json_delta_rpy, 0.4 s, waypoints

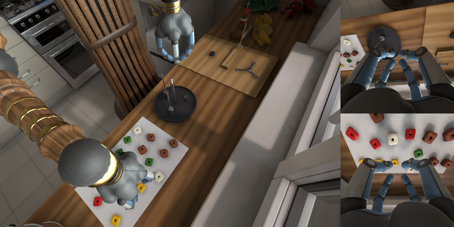R 735 -385 94, 0 0 -100, 56 83 0, 41, tips 0 -30 179, 30 0 179, 0 30 179, -30 0 179. L 501 32 211, 0 -1 -100, -76 65 -1, 24, tips 0 22 178, 21 0 178, 0 -22 179, -21 0 179. Camera 904 -294 637, -44 26 -86, 66 74 -11

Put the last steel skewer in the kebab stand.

{"right": {"position": {"x": -0.2, "y": 0.1, "z": 0.1}, "rotation": {"roll": -0.1, "pitch": 0.0, "yaw": 0.0}, "thumb": {"thumb_x": 0.0, "thumb_y": 0.1, "thumb_z": 0.4}, "index": {"index_x": 0.4, "index_y": 0.0, "index_z": 0.1}, "middle": {"middle_x": 0.0, "middle_y": 0.4, "middle_z": 0.2}, "ring": {"ring_x": -0.4, "ring_y": 0.0, "ring_z": 0.2}}, "left": {"position": {"x": 15.6, "y": 150.7, "z": 2.8}, "rotation": {"roll": 0.3, "pitch": 0.2, "yaw": 2.5}, "thumb": {"thumb_x": 0.0, "thumb_y": 0.1, "thumb_z": 0.0}, "index": {"index_x": 0.1, "index_y": 0.0, "index_z": 0.0}, "middle": {"middle_x": 0.0, "middle_y": 0.4, "middle_z": 0.6}, "ring": {"ring_x": -0.4, "ring_y": 0.0, "ring_z": -0.6}}}
